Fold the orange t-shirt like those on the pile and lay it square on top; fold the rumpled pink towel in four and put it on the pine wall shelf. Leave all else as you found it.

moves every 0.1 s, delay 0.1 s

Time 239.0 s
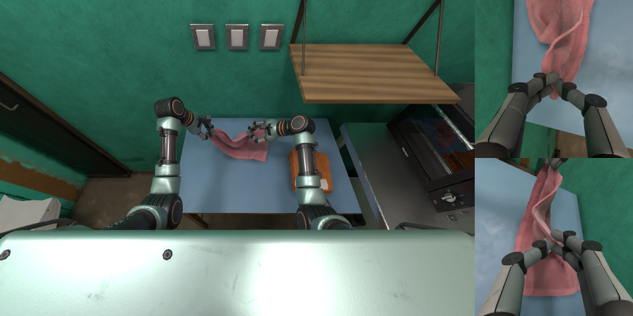C560 R519644369429561535499450587000t500493646i512503647m488502647e561622270 L473643370540586531501534406000t500509646i512498647m488492647e450619276 E500560

hold
L497498496
hold
hold
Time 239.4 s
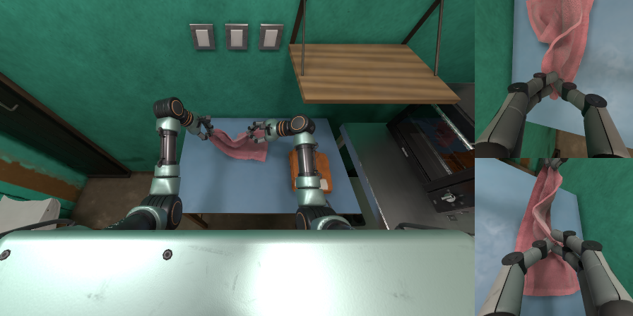C560 R519643369429561535499450587000t500493646i512503647m488502647e562623271 L473642370540586532501534406000t500509646i512498647m488492647e451619277 E500560

hold
hold
hold
hold
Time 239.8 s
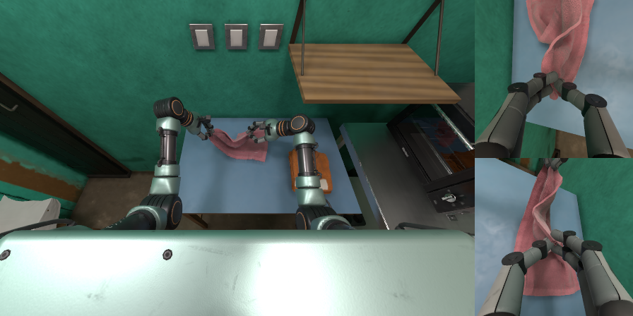C560 R518643369429561535499450587000t500493646i512503647m488502647e561623270 L472643370540586531501534406000t500509646i512498647m488492647e450619276 E500560

hold
hold
hold
hold
B497505496
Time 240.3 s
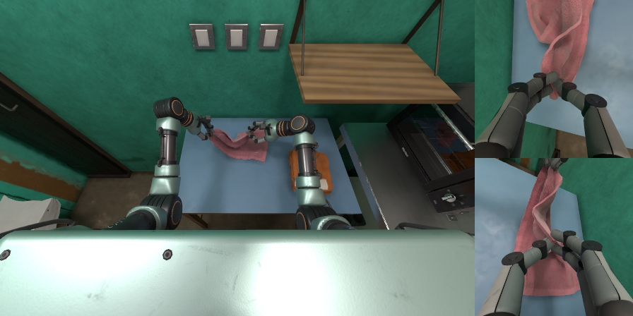C560 R519643369429561535499450587000t500493646i512503647m488502647e561623270 L472643370540586531501534406000t500509646i512498647m488492647e450619276 E500560

B493514489
B489524481
B485532474
B481541467
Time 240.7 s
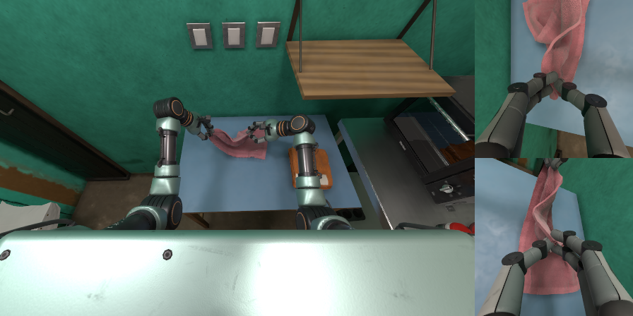C560 R518643368429561535499450587000t500493646i512503647m488502647e561623271 L472642369539586531501534406000t500509646i512498647m488492647e450619276 E500560

B478548462
B476553457
B474559452
B473562450
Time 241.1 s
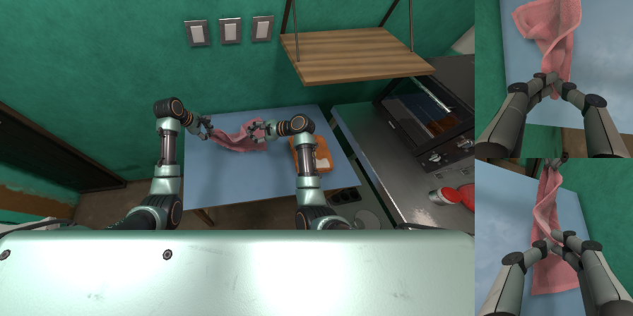C560 R518643369429561535499450587000t500493646i512503647m488502647e563623273 L472643370540586531501534406000t500509646i512498647m488492647e452619277 E500560

B472562450
B473561451
B474559453
B476554457
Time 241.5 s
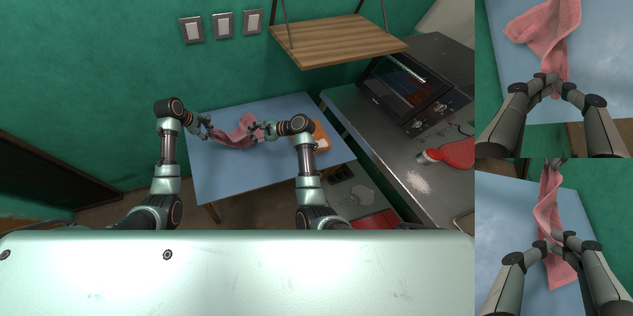C560 R519643369429561535499450586000t500493646i512503647m488502647e564623274 L473642370540586532501534406000t500509646i512498647m488493647e453619278 E500560

B478549460
B481542465
B484533472
B488525479
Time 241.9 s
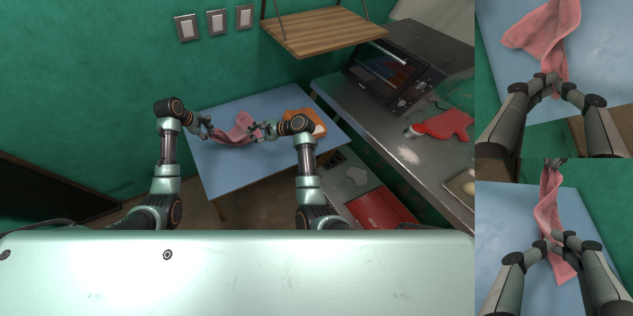C560 R519643369429561535499450587000t500493646i512503647m488502647e564623273 L473643370540586532501534406000t500509646i512498647m488493647e452619277 E500560

B492515487
B497507495
hold
hold
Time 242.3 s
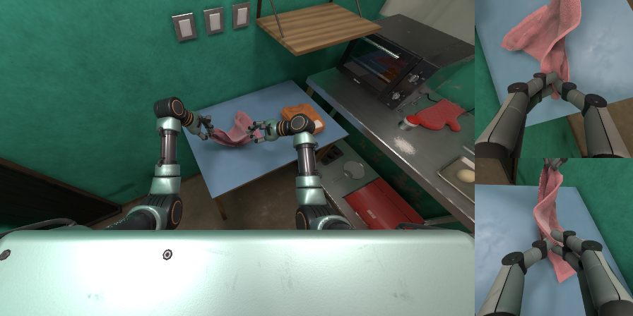C560 R519643369429561535499450587000t500493646i512503647m488502647e562623271 L473643370540586532501534406000t500509646i512498647m488493647e451619277 E500560

hold
hold
hold
hold
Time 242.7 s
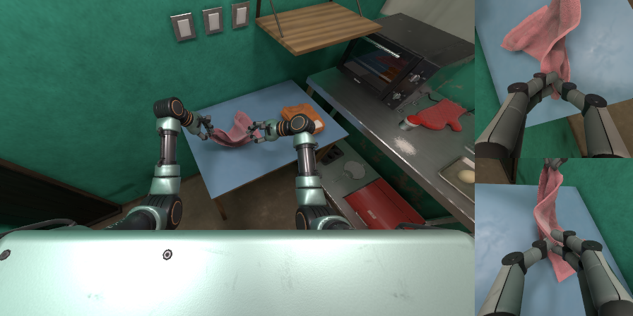C560 R519643369429561535499450587000t500493646i512503647m488502647e561623270 L472642370540586531501534406000t500509646i512498647m488493647e450619276 E500560

hold
hold
hold
hold
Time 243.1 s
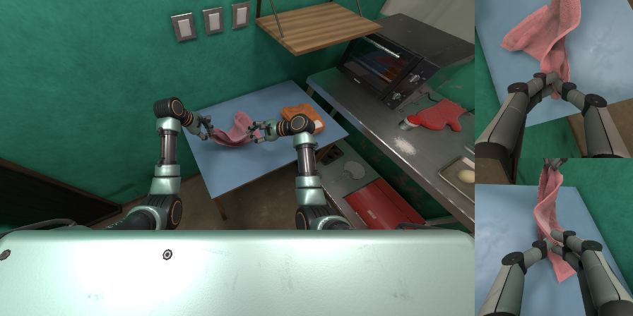C560 R519643369429561535499450587000t500493646i512503647m488502647e561623270 L472643370540586531501534406000t500509646i512498647m488493647e450619276 E500560

R501494498501501500500 L501494498502501500500
R502490497502501499500 L502490498503501500500
R503488496503502499500 L502488499504501500500
R504487496503502500500 L503487499504502500500
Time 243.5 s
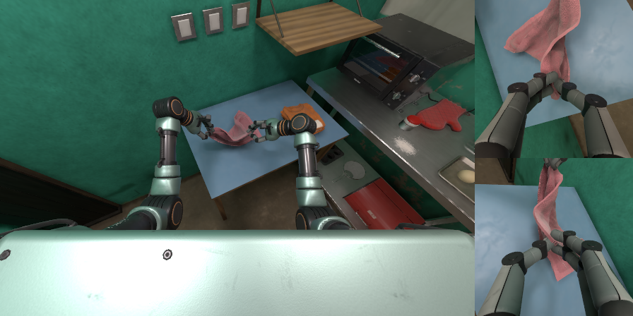C560 R519641369430561537500448586000t500493646i512503647m488502647e562623270 L473640370540585534501536407000t500509646i512498647m488493647e451619276 E500560

R504486497503502500500 L503486499504502499500
R504484497503502499500 L503484499505502499500
R504483497504502499500 L502484499506502500500
R504482496504502499500 L503483499506502500500
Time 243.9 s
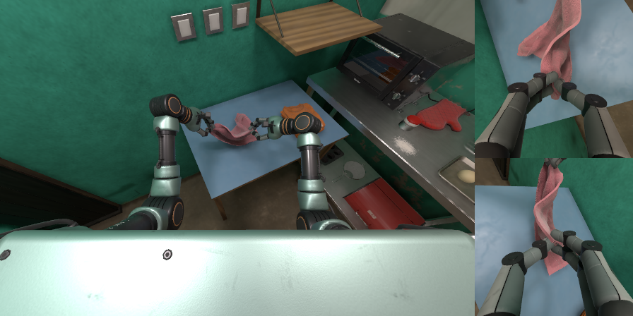C560 R521635368432560542502444583000t500493646i512503647m488502647e562624267 L474634370542582538498543410000t500509646i512498647m488493647e451620275 E500560

R505481496504503499500 L504481499506502499500
R505479496504503499500 L504479499507503499500
R505476495505503499500 L504476499508503500500
R506475495506503499500 L504475499508503500500
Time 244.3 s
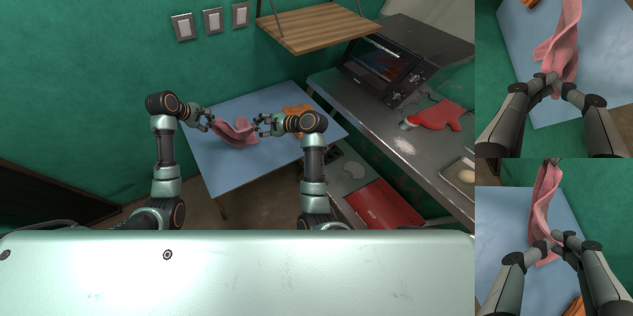C560 R523626367434558548504439579000t500493646i512503647m488502647e562624266 L476625370544578545495552415000t500509646i512498647m488493647e452620275 E500560

R506475495506504499500 L504475498508503499500
R506473495506504499500 L504474498508503499500
R505471495506504498500 L504472499508503499500
R505472495505503498500 L504472499508503499500
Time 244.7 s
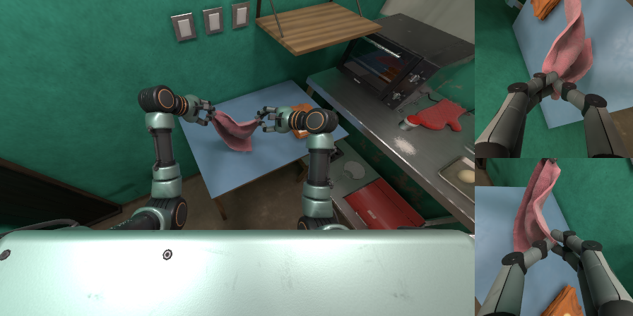C560 R526615365438554557507432573000t500493646i512503647m488502647e562625264 L478614370546572552492562422000t500509646i512498647m488493647e454619275 E500560

R505472495505503499500 L504472499507503499500
R506471495504503499500 L504471499506502499500
R505472495504502499500 L504472499506502499500
R505472495504502499500 L504472498506502499500
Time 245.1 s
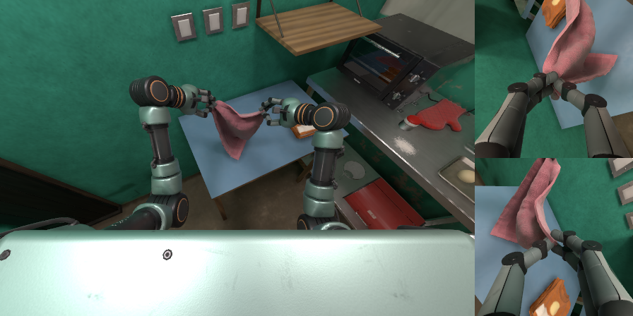C560 R529603364442552563509427568000t500493646i512503647m488502647e562624266 L480602370549566557490569429000t500509646i512498647m488493647e455618278 E500560

R504473495504502499500 L503473498505502499500
R504474495504502499500 L503474498505502499500
R504475496504502499500 L502476499505501499500
R504477496503502499500 L502478499504501499500
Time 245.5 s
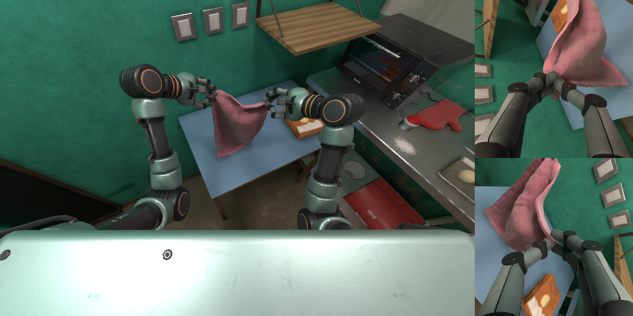C560 R531592362445549568510423563000t500493646i512503646m488502647e563623269 L481591370551560561489575435000t500509646i512498647m488493647e455616282 E500560

R503479496503502499500 L502480498504501499500
R502481496503502499500 L502481498504501500500
R502482496 L501483498504502500500
R502483497502501500500 L501483498503502499500
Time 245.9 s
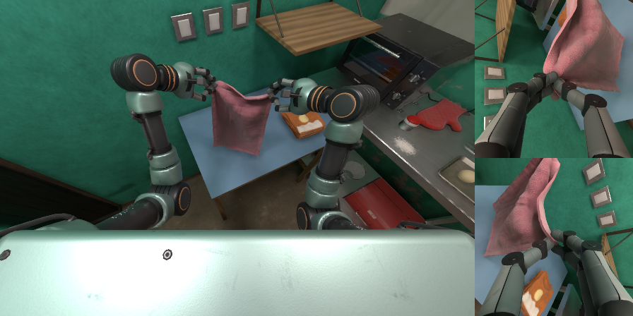C560 R532583361447546571511421560000t500493646i512503646m488502647e562621274 L482583370553557563489579439000t500509646i512498647m488493647e456613285 E500560

R502485497502501500500 L501486499503501499500
R501487497502501499500 L501487499
R501488497502501499500 L501487498502501500500
R501488497502501500500 L501488498503501500500
